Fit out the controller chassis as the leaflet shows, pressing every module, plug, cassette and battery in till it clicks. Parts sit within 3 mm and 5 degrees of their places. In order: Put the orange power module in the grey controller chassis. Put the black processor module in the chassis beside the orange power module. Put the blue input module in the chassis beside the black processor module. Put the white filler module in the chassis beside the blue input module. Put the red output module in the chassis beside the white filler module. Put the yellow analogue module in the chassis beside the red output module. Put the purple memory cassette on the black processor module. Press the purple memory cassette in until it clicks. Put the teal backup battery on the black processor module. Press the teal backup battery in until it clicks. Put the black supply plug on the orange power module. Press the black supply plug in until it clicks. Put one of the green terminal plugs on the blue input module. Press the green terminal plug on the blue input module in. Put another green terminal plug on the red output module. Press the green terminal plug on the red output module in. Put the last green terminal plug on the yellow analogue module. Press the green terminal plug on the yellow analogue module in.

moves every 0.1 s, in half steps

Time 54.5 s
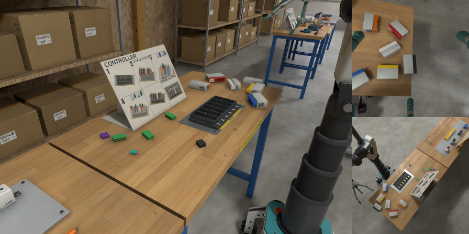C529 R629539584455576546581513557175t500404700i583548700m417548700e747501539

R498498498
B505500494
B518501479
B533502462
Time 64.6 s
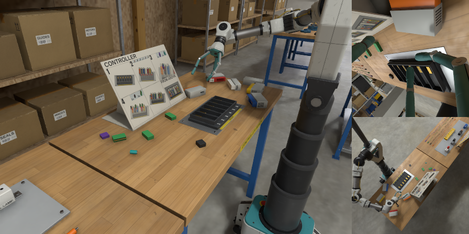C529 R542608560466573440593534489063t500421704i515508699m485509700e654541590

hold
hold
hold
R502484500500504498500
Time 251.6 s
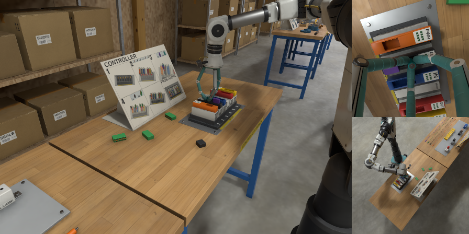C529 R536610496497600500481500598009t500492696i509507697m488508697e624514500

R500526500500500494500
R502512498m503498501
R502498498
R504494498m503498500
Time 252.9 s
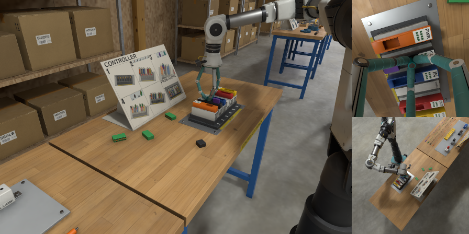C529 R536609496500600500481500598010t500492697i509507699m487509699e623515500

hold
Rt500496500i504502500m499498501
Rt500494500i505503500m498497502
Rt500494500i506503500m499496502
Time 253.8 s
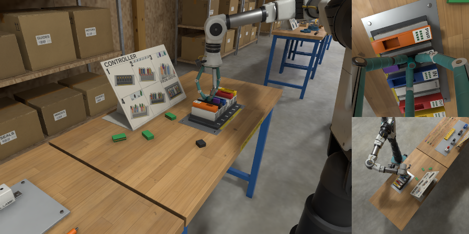C529 R536609496500600500481500598016t500488698i512509699m486507700e623515500

hold
hold
R502482496500498500500m501501499
R504466496m502501499
R504458496
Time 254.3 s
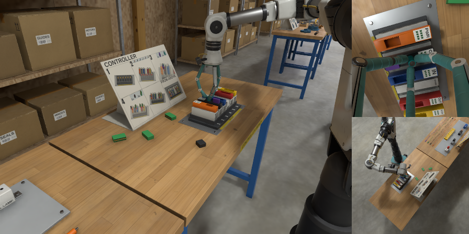C529 R537606496500600500480500598015t500489698i512508699m487509699e623514500

R502460496m502499500
R502474496t500499501m500499501
Rt500497501i501500500m499499500
Rt500497502i501500501m499500500
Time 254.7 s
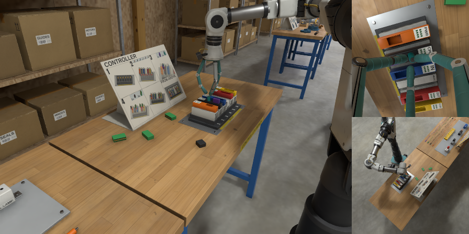C529 R537602496500600500480500598016t500486699i512508699m487507699e624513500

hold
Rt500499501
R500498498498500498500t500499500
R500502504492500496500
R498506508486500493500
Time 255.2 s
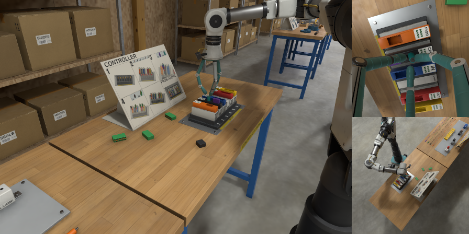C529 R537603496502600498480503598018t500485700i513508700m487508699e624514500

R495510514482500491500
R495512512482502491500
R498514506488502493500
R500516500
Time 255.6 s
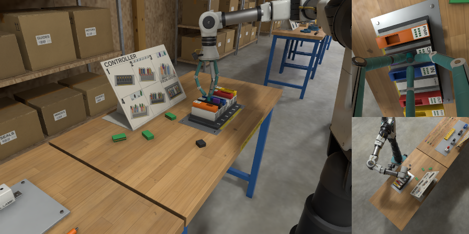C529 R536605498506599488482513597018t500485700i513508700m487508699e620516500

R502514496
R502510496
hold
hold
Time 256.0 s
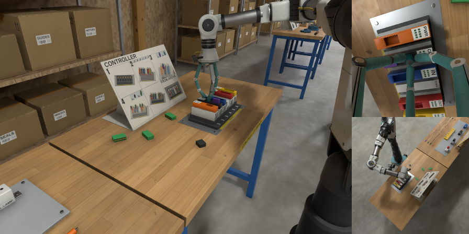C529 R536607498506599488482513597018t500485700i513508700m487508699e619517500

hold
Rt500507499i491494497m509495497
Rt500511497i490493496m510494496
Rt500511497i490494496m510494496
Rt500512496i490494496m510494496
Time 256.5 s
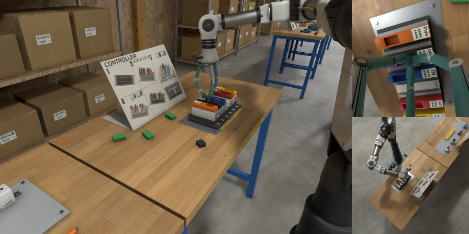C529 R536607498506599488482513597010t500488699i509506698m490506698e619517500

hold
hold
Ri490493496m510493496
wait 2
R504496494506498502500
R505496490514498507500
R507496486518498509500
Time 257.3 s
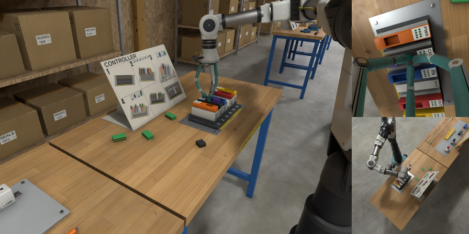C529 R536607497505599491481510598010t500489699i509506698m490506698e620516500

R507498486519500511500
R505502488
R504506492
R502510494
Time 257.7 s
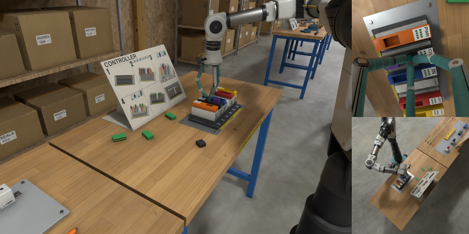C529 R537607496500600500480500598009t500489699i509506698m490507698e623514500

R502514496
R502516496
R502520496
R502522496
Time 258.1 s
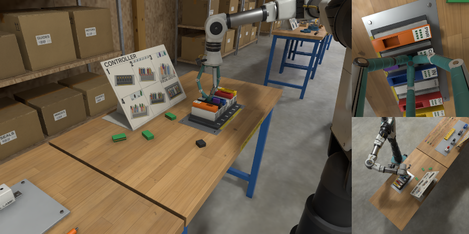C529 R537608497500600500481500598009t500490698i508506698m490507698e623514500

R502522496
R502518498
R502520498
R502522498
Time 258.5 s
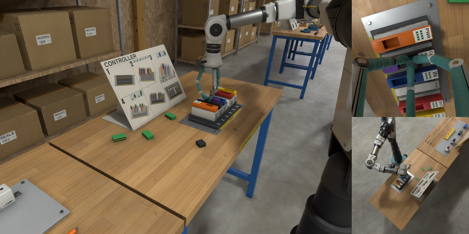C529 R537610496500600500481500598009t500490698i508506698m490507698e623515500

hold
R504508500i492494497
R502498500
R502496500m508494497
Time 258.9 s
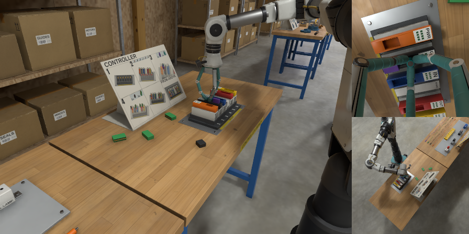C529 R537610496500600500481500598009t500490698i509506698m490507698e623515500

hold
hold
R502498498
hold
Rt500497500i505503500m497501500
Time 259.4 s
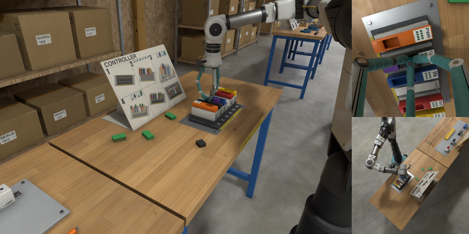C529 R537609496500600500480500598010t500490698i509506698m489507698e623515500

Rt500495500m496502500
Rt500494500i504503499m494503500
Rt500496500i503502500m497502500
Rt500500501i500500501m501500500
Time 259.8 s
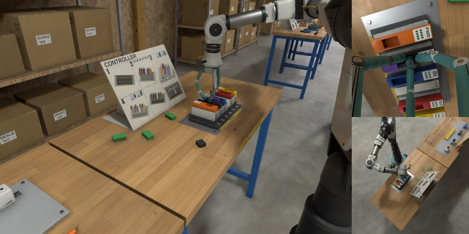C529 R537610497500600500481500598022t500483698i514509698m484509698e623515500

Rm502499501
Ri499499501
Rm501499501
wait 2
R501480490
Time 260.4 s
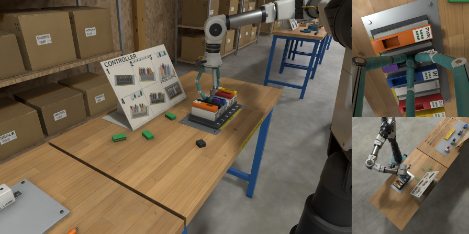C529 R537610496500600500480500598018t500485699i513508699m487508699e623515500

R499464480500502500500
R498456460498512506500
R495464442493524512500
R496478430489540517500
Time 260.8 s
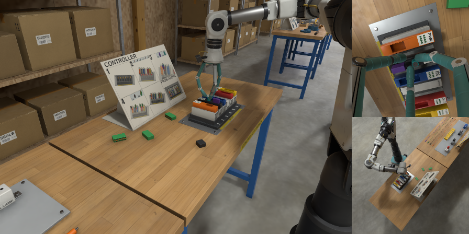C529 R536604491497600499486501599018t500485699i513508699m487508699e625513499

R496490428483550521500e541484490
R498502430479558523500e547488488
R497506434475560523500e551484485
R497510438473560523500
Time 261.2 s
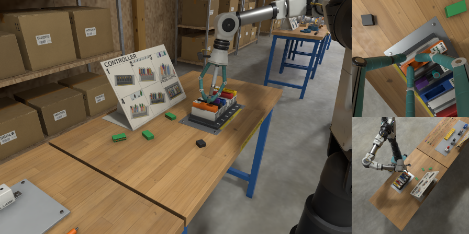C529 R534603479483598491517512598018t500485699i513508699m487508699e632511498

R497514438469560520500
R497516440467558518500
R497516440465558518500
R495520440463556518500
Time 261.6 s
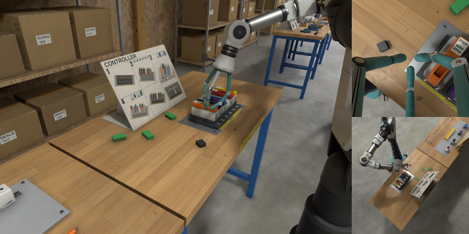C529 R532606468467593482547533582018t500485699i513508699m487508699e638508495

R495522438461554516500
R495528436459552514500
R493532438461548512500
R491536437467538510500
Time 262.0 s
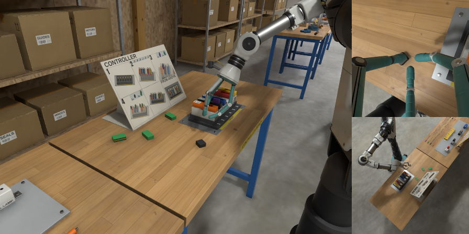C529 R530610458453584474565553553018t500485699i513508699m487508699e640507494

R489538441474528509500
R490534453484516505500
R492528466
R495518480
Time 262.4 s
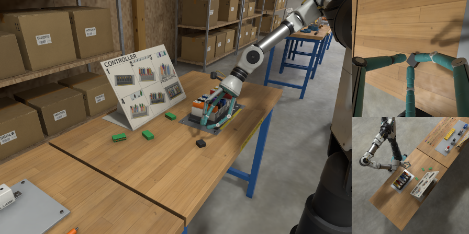C529 R528616450446579470569561538018t500485699i513508699m487508699e636509496

hold
R498500492
hold
hold
Rt500507499i507504500m494503500
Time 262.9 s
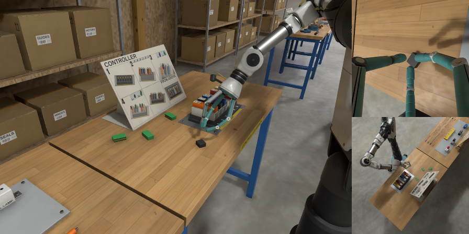C529 R528618449446579470569562538018t500485699i513508699m487508699e635510497

Rt500512496
Rt500512496i507504500m494504500
Rt500512495i505502500m494503500
Rt500512495
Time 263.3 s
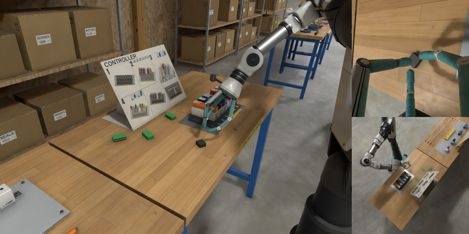C529 R528618449446579470569562538020t500499695i521513699m480512699e635510497

Rt500511495
Rt500511494
Rt500511494
Rt500511494
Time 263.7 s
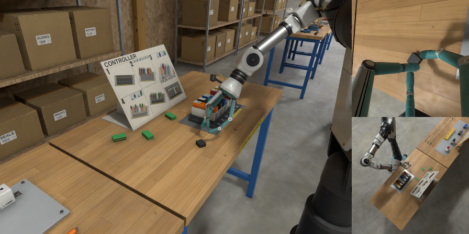C529 R528618449446579470569562538032t500514687i523513699m477513699e635510497

Rt500510493
Rt500510493
Rt500510493
Rt500510492
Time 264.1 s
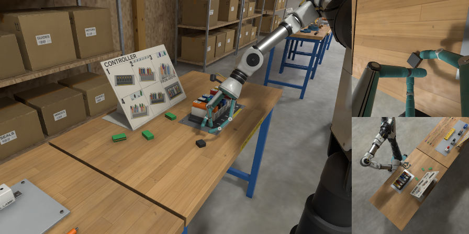C529 R528618449446579470569562538041t500528679i523513699m477513699e635510497

Rt500509492
Rt500509492
R498498492t500509492
R498500492t500508491
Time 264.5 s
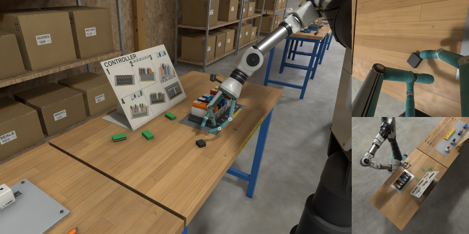C529 R528618449446579470569562538049t500540668i523513699m477513699e635510497

Rt500508491
Rt500508492
Rt500506494
Rt500506494
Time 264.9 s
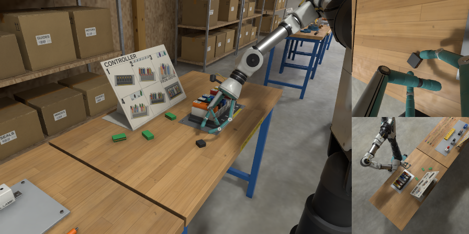C529 R527618449446579470569562538056t500550658i523513699m477513699e635510497

hold
R499504488t500502498
R495516480
R491532472500502500500
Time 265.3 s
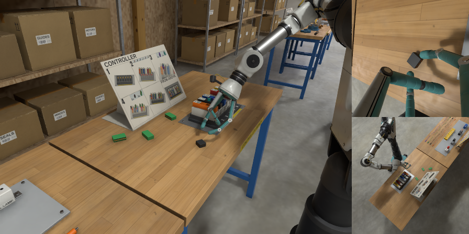C529 R527619448446579470569562538058t500553654i523513699m477513699e634511497

R488544467
R488548469
R487544473502502498500
R489534481
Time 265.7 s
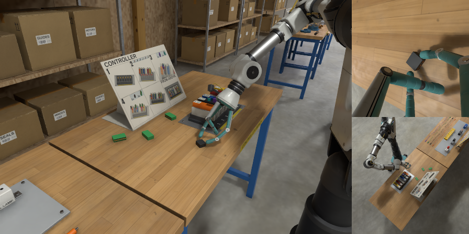C529 R525627444446579471569562537058t500553654i523513699m477513699e627516499

R491522488
R496512492
R500504492500500500500
hold
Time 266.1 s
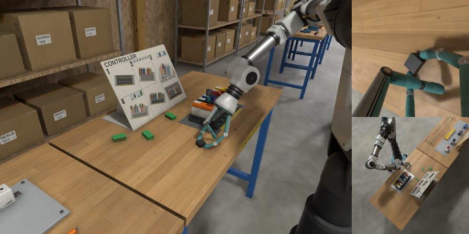C529 R524630443446579471570561537058t500553654i523513699m477513699e624519500

hold
R500498494
hold
Ri491495498m508496499
Ri489494497m511494497
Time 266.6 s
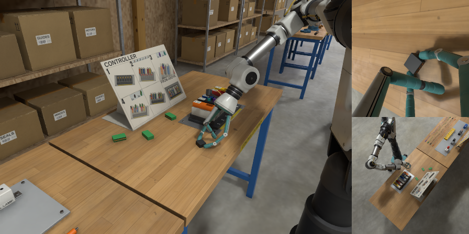C529 R524630443446579471570561537053t500553654i520511698m479511699e624519500

Ri490494497m511494497
Ri489495497m511495497
Ri488497497m511497497
Rm511499497
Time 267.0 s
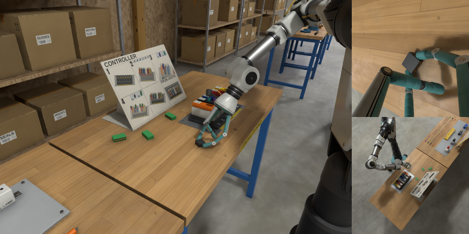C529 R524630443446579471570561537050t500553654i519507698m480508698e624519500

Ri489499497
hold
hold
hold
R504476494
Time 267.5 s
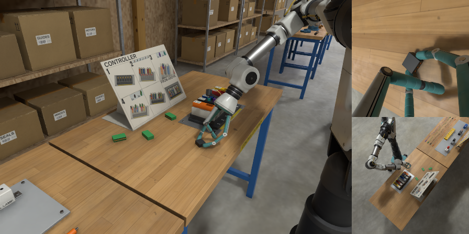C529 R524630443446579471570561537050t500553654i519507698m481508698e624519500

R508454496
R518430505498506496500
R527424513494514492500
R535440528487528481500e563460481
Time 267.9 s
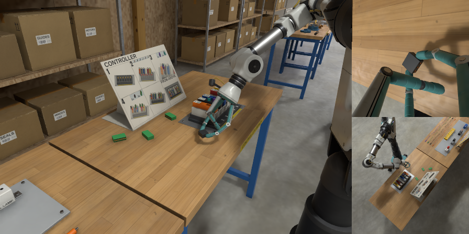C529 R527620445447580473574559532050t500553654i519507698m481508698e630513498

R538464536479542471500
R538486542476552465500
R536498542474556463500
R534502540474558463500
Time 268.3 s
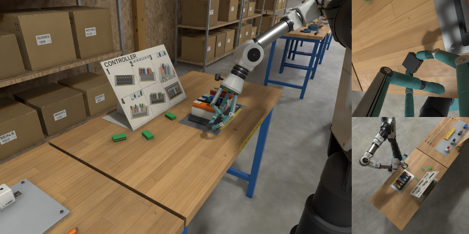C529 R534617453456586475589545500050t500553654i519507698m481508698e637509496

R534504538472558463500
R532502534472560463500
R528502532472560465500
R527498527472560467500
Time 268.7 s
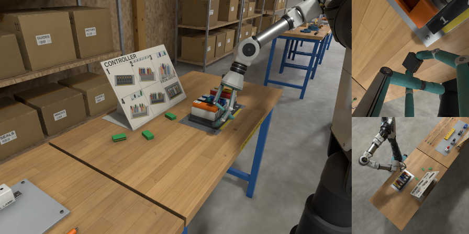C529 R540619460467591474590522461050t500553654i519507698m481508698e639507495

R525496527470560466500
R523494525470558468500e508502496
R519492525468558468500
R515488523467560470500
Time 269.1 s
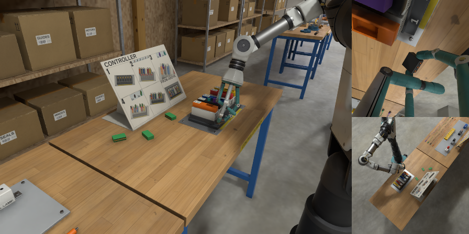C529 R544618464474591467572495430050t500553654i519507698m481508698e640507495

R511484521465560470500
R507482520465560472500
R505480520465558472500
R501476522463558474500
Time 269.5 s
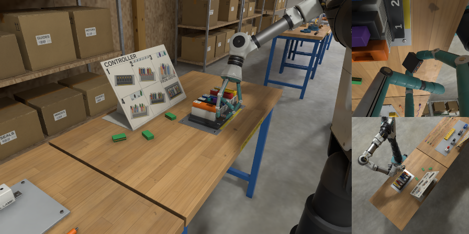C529 R546615467476587457540469414050t500553654i519507698m481508698e640506494

R497474524461558474500
R493470526459558476500
R488468529459558478500
R486466533457556478500
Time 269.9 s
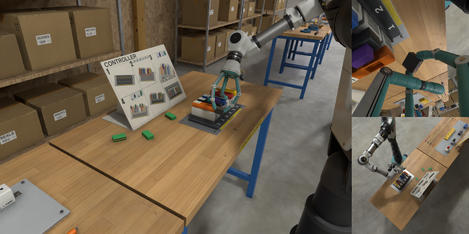C529 R544610472471579446503445417050t500553654i519507698m481508698e641506494

R482466539457556480500
R480466543455552482500
R477470549457550484500e490518505
R479482551463542488500e486522507
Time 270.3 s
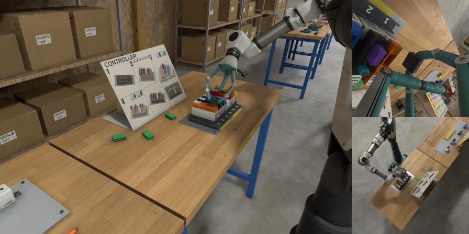C529 R539604479461568437473427438050t500553654i519507698m481508698e640507495

R483498549472532493500
R490514534482520497500
R495522520
R500518506
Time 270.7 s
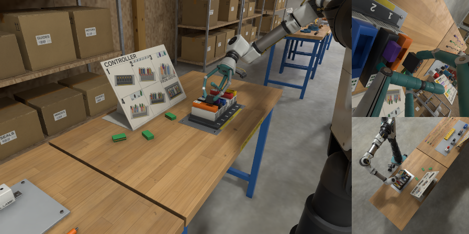C529 R537606485455561435464421450050t500553654i519507698m481508698e637510496

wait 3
R502498496
hold
R502498498
hold
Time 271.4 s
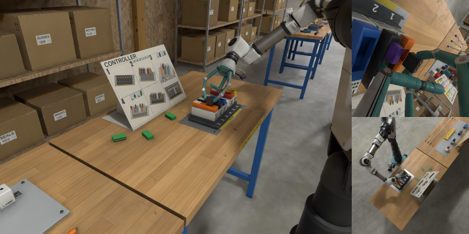C529 R537607485455562435464421450050t500553654i519507698m481508698e636510496

R502498500
hold
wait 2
R500500498500498498500
R500504498500496498500
